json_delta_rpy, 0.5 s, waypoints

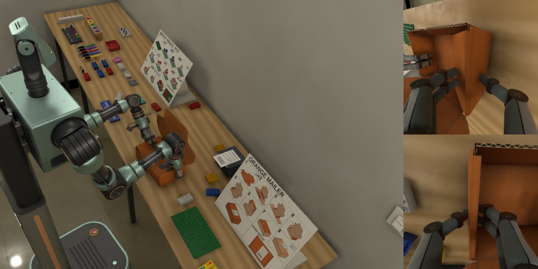R 495 -176 798, 6 5 -100, 0 100 5, 3, tips 0 -10 144, 12 11 145, -12 9 146. L 504 43 818, 1 -60 -80, 7 80 -59, 38, tips 0 25 144, 12 -30 146, -12 -29 146. Base. Camera -194 -1079 2158, 49 53 -69, 77 -63 6

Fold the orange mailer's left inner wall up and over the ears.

{"right": {"position": {"x": 0.1, "y": -0.6, "z": 0.0}, "rotation": {"roll": -0.2, "pitch": 0.1, "yaw": 0.0}, "grip": 0.00, "thumb": {"thumb_x": 0.0, "thumb_y": 28.0, "thumb_z": -18.9}, "index": {"index_x": 0.0, "index_y": -18.4, "index_z": -8.4}, "middle": {"middle_x": 0.0, "middle_y": -20.9, "middle_z": -9.9}}, "left": {"position": {"x": 6.8, "y": 2.9, "z": -12.9}, "rotation": {"roll": 0.4, "pitch": 0.0, "yaw": 0.1}, "grip": 0.14, "thumb": {"thumb_x": 0.0, "thumb_y": -5.8, "thumb_z": -0.9}, "index": {"index_x": 0.0, "index_y": 6.5, "index_z": -0.7}, "middle": {"middle_x": 0.0, "middle_y": 7.8, "middle_z": -1.4}}, "base": {"forward": 0.0, "left": 0.1, "turn_left": 0.0}}
